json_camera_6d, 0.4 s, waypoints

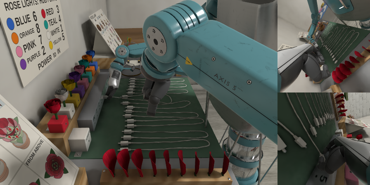R -152 20 992, -45 76 47, 3 54 -84, 8, tips 20 31 107, 18 63 109, 6 45 63. L 22 37 460, -22 86 47, -1 48 -88, 8, tips 17 -30 106, 18 -63 108, 6 -44 74. Base. Camera 512, -3 -88 -48
{"right": {"position": [-0.152, 0.020, 0.992], "rotation": [0.894, 0.360, 0.267, 0.035, 0.538, -0.842], "gripper": 0.008, "thumb": [0.020, 0.031, 0.107], "index": [0.018, 0.063, 0.109], "middle": [0.006, 0.045, 0.063]}, "left": {"position": [0.022, 0.037, 0.460], "rotation": [0.975, 0.199, 0.097, -0.011, 0.478, -0.878], "gripper": 0.008, "thumb": [0.017, -0.030, 0.106], "index": [0.018, -0.063, 0.108], "middle": [0.006, -0.044, 0.074]}, "base": [0.000, 0.000, 0.000]}

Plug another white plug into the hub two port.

{"right": {"position": [-0.081, 0.030, 0.934], "rotation": [0.899, 0.388, 0.202, -0.022, 0.502, -0.865], "gripper": 0.009, "thumb": [0.018, 0.031, 0.106], "index": [0.018, 0.063, 0.109], "middle": [0.006, 0.044, 0.071]}, "left": {"position": [0.023, 0.036, 0.460], "rotation": [0.975, 0.199, 0.097, -0.011, 0.478, -0.878], "gripper": 0.009, "thumb": [0.018, -0.029, 0.107], "index": [0.017, -0.063, 0.108], "middle": [0.006, -0.043, 0.074]}, "base": [0.000, 0.000, 0.000]}
